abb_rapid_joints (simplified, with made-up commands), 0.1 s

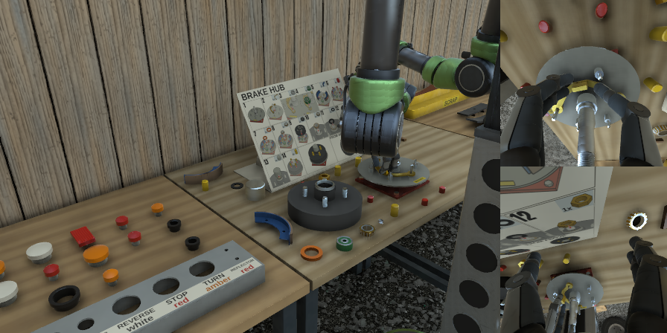R joints 5 -2 103 40 -96 100, 458 -185 127, 0 0 -100, -15 -99 0, 126, tips 0 -75 146, 12 74 147, -12 74 147. L joints -61 -17 108 -25 -60 -131, 265 -56 69, -5 -6 -100, 93 -36 -3, 33, tips 0 24 145, 12 -23 147, -12 -29 146. Torso joints 805. Base. Camera -429 914 618, 73 -54 -43, -61 -79 -5
T_ROB_R: MoveAbsJ [5.3,-2.1,103.5,40.2,-96.3,100.0], v10, fine, tool0;
T_ROB_R: g_MoveTo 126.1;
T_ROB_R: Set_thumb [0.0,-74.9,145.6];
T_ROB_R: Set_index [11.5,73.7,146.7];
T_ROB_R: Set_middle [-11.5,73.7,146.7];
T_ROB_L: MoveAbsJ [-61.5,-16.9,107.7,-24.7,-60.1,-131.3], v10, fine, tool0;
T_ROB_L: g_MoveTo 32.8;
T_ROB_L: Set_thumb [0.0,24.1,145.1];
T_ROB_L: Set_index [11.5,-22.8,146.6];
T_ROB_L: Set_middle [-11.5,-28.9,146.5];
Set_torso [804.5];
Set_base [0.0,0.0,0.0];

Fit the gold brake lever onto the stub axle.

T_ROB_R: MoveAbsJ [5.0,-2.2,104.4,40.3,-97.2,100.5], v40, fine, tool0;
T_ROB_R: g_MoveTo 110.1;
T_ROB_R: Set_thumb [0.0,-62.8,145.6];
T_ROB_R: Set_index [11.5,61.7,146.7];
T_ROB_R: Set_middle [-11.5,61.7,146.7];
T_ROB_L: MoveAbsJ [-61.5,-17.3,109.8,-24.3,-61.6,-132.2], v100, fine, tool0;
T_ROB_L: g_MoveTo 35.9;
T_ROB_L: Set_thumb [0.0,23.5,144.9];
T_ROB_L: Set_index [11.5,-23.2,146.7];
T_ROB_L: Set_middle [-11.5,-34.8,147.6];
